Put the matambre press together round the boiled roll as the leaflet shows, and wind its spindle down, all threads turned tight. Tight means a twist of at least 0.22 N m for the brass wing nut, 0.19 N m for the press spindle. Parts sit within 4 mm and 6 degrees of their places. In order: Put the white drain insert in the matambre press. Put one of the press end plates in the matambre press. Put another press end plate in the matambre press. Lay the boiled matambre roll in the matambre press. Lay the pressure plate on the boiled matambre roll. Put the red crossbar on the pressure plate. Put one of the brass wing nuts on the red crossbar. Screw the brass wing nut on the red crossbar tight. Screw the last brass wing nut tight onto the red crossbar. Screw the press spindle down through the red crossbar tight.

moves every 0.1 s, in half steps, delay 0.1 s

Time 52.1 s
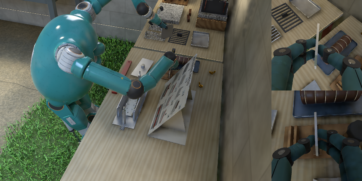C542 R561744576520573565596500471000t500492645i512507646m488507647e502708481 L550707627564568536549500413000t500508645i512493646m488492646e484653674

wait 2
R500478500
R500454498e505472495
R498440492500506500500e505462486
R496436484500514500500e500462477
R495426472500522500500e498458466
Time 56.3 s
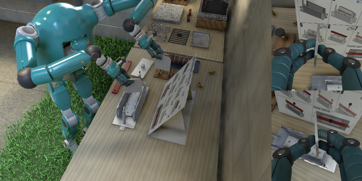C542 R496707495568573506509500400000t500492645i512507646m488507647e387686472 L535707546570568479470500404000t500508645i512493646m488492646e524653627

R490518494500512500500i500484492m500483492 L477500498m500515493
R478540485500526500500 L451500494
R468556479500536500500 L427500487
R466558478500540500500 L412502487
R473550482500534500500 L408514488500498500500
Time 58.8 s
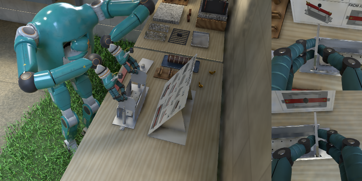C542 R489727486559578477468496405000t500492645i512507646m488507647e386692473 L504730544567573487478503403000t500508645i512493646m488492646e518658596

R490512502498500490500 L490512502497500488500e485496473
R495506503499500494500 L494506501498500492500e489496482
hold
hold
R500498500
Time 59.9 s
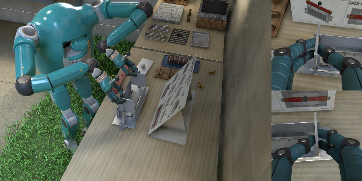C542 R487734487563574476468497405000t500492645i512507646m488507647e382698472 L502737545572568486478503403000t500508645i512493646m488492646e515662590

R499542502e495518503 L498542500
R499532502 L498530500
R498522500 L498522500
R498520500 L498520500
hold
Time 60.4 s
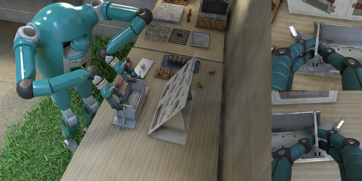C542 R487744487563574476468496405000t500492645i512507646m488507647e381703473 L502747545572568486478503402000t500508645i512493646m488492646e515669587

L500510502t500482490m500516492
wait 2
Rt500510495i500491496m500491496 L500504502t500490496i500508497m500508497
R498500500t500499500i500499500m500499500 L500500502t500500501i500501500m500500501
Rt500499500i500501500m500501500 Lt500501500i500499500m500499500
Rt500498500i500503500m500503500 Lt500502500i500497500m500498500
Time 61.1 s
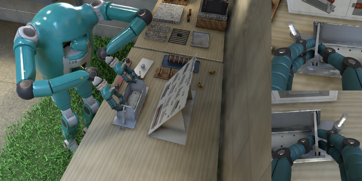C542 R487745487563574476468496405000t500491645i512507646m488507647e381704473 L502747544572568485478502402000t500508645i512492647m488491647e515669587

Rt500497500i500504500m500504500 Lt500503499i500496499m500497499
Rt500493500i500507500m500509500 Lt500507500i500493500m500493500
Rt500494500m500507500 Lm500494500
Ri500505500
Lt500502500
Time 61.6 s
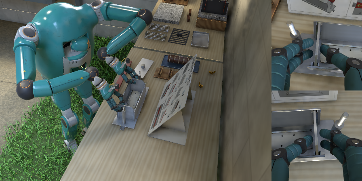C542 R487745487563574476468496405015t500483645i512515647m488516647e381704473 L502747545572568485478502402014t500516645i512485647m488484647e515669587

hold
hold
R489482505 L484478502e490476492
R478464510t500496500i500504500m500504499 L470456505t500504500i500496500m500496500e478446485
R471452509t500495500i500505500m500505499 L466442504503500503500t500505500i500495500m500495500e477438491
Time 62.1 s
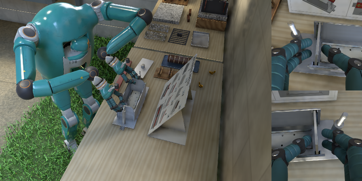C542 R486742488563574476468496405017t500482645i512517647m488517647e379701472 L500744545572568485478502403016t500517645i512484647m488483647e513664585

R467454506496500501500t500496500i500503500m500503500 L478440503508498508500t500504500i500496500m500497500e486436510
R456466490486498503500t500493500i500507500m500507500 L519430495518494522500t500508500i500492500m500493500e509434553
R446482474473496509500t500496500i500504500m500504500 L559426489526492537500t500504500i500496500m500496500
R434500461464496513500t500491500i500510500m500510500 L586436497525492543500t500510500i500490500m500490500
R428504450458494515500t500497500i500504500m500504500e449472492 L601448510521494544500t500503500i500496500m500496500
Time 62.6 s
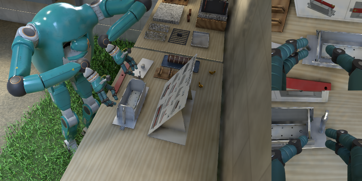C542 R473733485560572466470482406033t500474645i512524647m488524646e370694470 L504726544557582499480512403033t500526645i512476647m488476647e516650601

R428508450458494515500t500490500i500510500m500510500e447474495 L605468525518496539500t500510500i500490500m500489500
R433506453460496512500t500496500i500504500m500504500e452482498 L607482539513496534500t500503500i500497500m500496500
R445506462468496510500t500489500i500511500m500511500 L605498550510498531500t500510500i500490500m500489500
R463504474477498508500t500484500i500516500m500516500 L601510559505498528500t500503500i500496500m500497500
R482502486486498503500t500477500i500523500m500523500 L595518565502500524500t500510500i500489500m500490500
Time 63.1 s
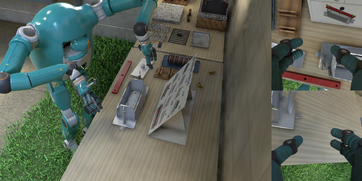C542 R456734473555564446477449417052t500465646i512534647m488534647e359690469 L529720552528595512479518404051t500535646i512467647m488466647e522652619

L587524569501500520500t500503500i500496500m500497500
L585530574500500516500t500509500i500491500m500491500
L579532577497500513500e504518557
L574534580497500513500e500514556
L570536583497502511500
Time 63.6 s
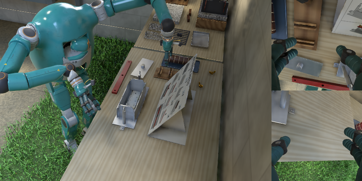C542 R454734471554561443479444420097t500442646i512556647m488556647e357690469 L552727571509599511477513404073t500546646i512455647m488456647e525659636

L567540584496502509500t500501500
L565538587493502506500
L559536588493502504500
L556534591495502503500
L552534592495502503500
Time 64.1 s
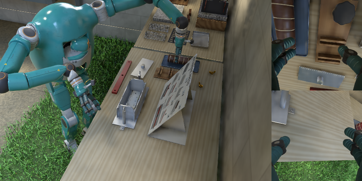C542 R454734471554562443479444420097t500442646i512557647m488557647e357690469 L570737594501600505475505403077t500548646i512454647m488454647e525664649

L549534587494502501500
L538526571496502499500
L527518551498502499500
L515508525
hold
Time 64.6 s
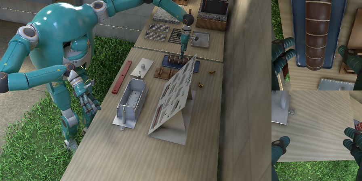C542 R454734471554562443479444420097t500442646i512557647m488557647e357690469 L582745615499600501473500404077t500548646i512454647m488454647e523668657

L500500500500500500500
hold
L500504498
L498522490
L496542484498502499500e507504486
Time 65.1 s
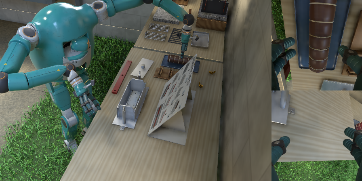C542 R454734471554562443479444420097t500442646i512557647m488557647e357690469 L582747615500600500473500404077t500548646i512454647m488454647e524669656

R500500500 L497556488e507510486
L499558494
L498552500
L500536500500500500500
L500522500
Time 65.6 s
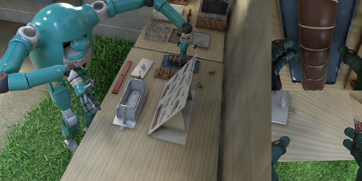C542 R454734471554562443479444420097t500442646i512557647m488557647e357690469 L582761613500600500472500404077t500548646i512454647m488454647e525673653

hold
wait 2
Lt500492500i500508500m500508500
Lt500488500i500511500m500511500
Li500512500m500511500
Lt500489500i500512500m500512500
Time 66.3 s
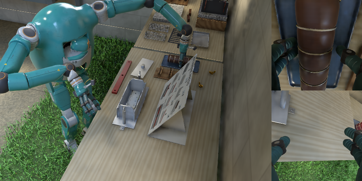C542 R454734471554562443479444420097t500442646i512557647m488557647e357690469 L582762613500600500472500404065t500541646i512459647m488459647e525673653

Lt500496500i500503500m500504500
Lt500499499i500501499m500501499
Lt500496499i500503499m500502499
Lt500494499i500505499m500505499
Lt500494499
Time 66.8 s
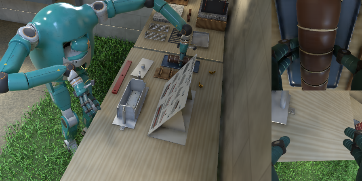C542 R454734471554562443479444420097t500442646i512557647m488557647e357690469 L582762613500600500472500404050t500533645i512466647m488466647e525673653

Lt500492499i500509499m500509499
hold
Lt500492499
Lt500492498
L500492500t500492498
L500482500
L500470500
L500466500
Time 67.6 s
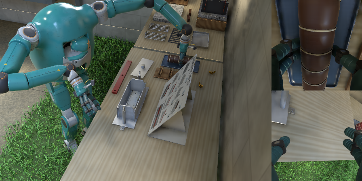C542 R454734471554562443479444420097t500442646i512557647m488557647e357690469 L582760613500600500472500404046t500532645i512469647m488469647e525672654

L500472500t500491499i500507499m500507499
hold
L500494500
hold
hold
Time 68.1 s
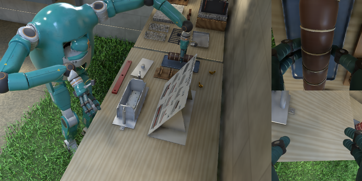C542 R454734471554562443479444420097t500442646i512557647m488557647e357690469 L582756613500600500472500404043t500530646i512470647m488470647e525671654

L500490500
L500486500
L500484500
L498484500
L498482500t500490497i500508498m500508498
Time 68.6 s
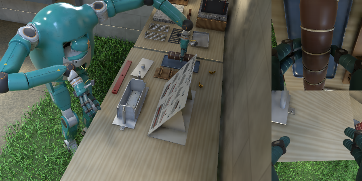C542 R454734471554562443479444420097t500442646i512557647m488557647e357690469 L582753613500600500472500404042t500530646i512470647m488470647e524670655

L500482500
L500484498
L500484498
L498484500
L500484500
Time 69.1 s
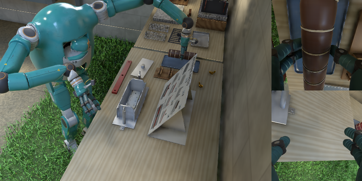C542 R454734471554562443479444420097t500442646i512557647m488557647e357690469 L582750613500600500472500404041t500529645i512471646m488471646e524669656

L500490500
hold
hold
L483486490500502500500
L465474476500506500500
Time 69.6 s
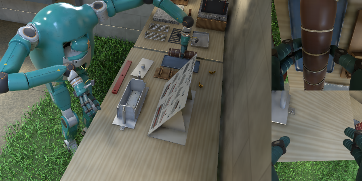C542 R454734471554562443479444420097t500442646i512557647m488557647e357690469 L582748613500600500472500404040t500529645i512471646m488471646e524668656

L455464468500510500500
L450460463500512500500
L447460462500512500500
L445462462500512500500
L447462460500514500500
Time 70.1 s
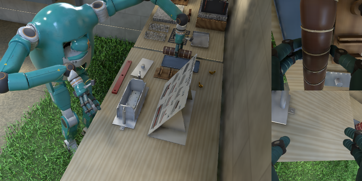C542 R454734471554562443479444420097t500442646i512557647m488557647e357690469 L568739604500600500462500407040t500529645i512471646m488471646e521663660

L448466457500518502500
L449468451500524502500e500484485
L452474448500528500500
L453478446500532500500
L456484447500534502500
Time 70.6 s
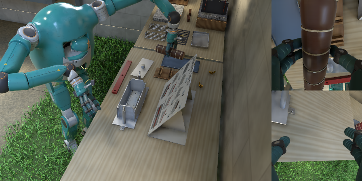C542 R454734471554562443479444420097t500442646i512557647m488557647e357690469 L554731591501600500443500418040t500529645i512471646m488471646e521661657

L462486448500536502500
L468490448500536500500
L471494450500536500500
L472496453500536500500
L472496453500536500500
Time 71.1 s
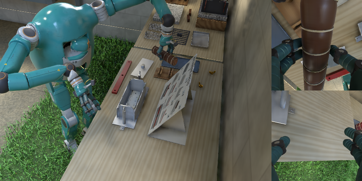C542 R454734471554562443479444420097t500442646i512557647m488557647e357690469 L546729579500600500421500439040t500529645i512472646m488471646e524660650

L474496453500536500500
L474496453500536500500
L474496453500536500500
L474496453500536500500e503494456
L474496453500536500500
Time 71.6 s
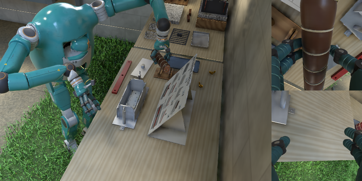C542 R454734471554562443479444420097t500442646i512557647m488557647e358690469 L538729565500600500404500472040t500529645i512472646m488471646e526661637

L472496453500536500500
L472496455500536500500
L474496453500536500500
L474496453500534500500
L475496459500532498500
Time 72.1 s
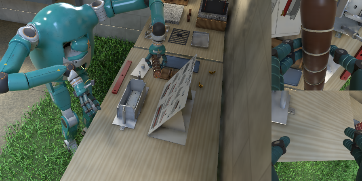C542 R454734471554562443479444420097t500442646i512557647m488557647e358690469 L531729553499600500400499503040t500529645i512472646m488471646e526661627

L479496466500528498500
L485496473500522500500
L489496480500516500500
L493498489
hold
